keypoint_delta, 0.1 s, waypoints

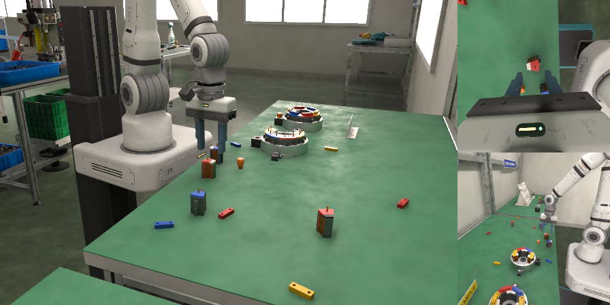R -40 313 882, 1 100 1, -88 0 47, 46. Base. Camera 389, 0 35 94, 100 -1 0

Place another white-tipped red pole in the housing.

R498501497498499499498499497 B501500500
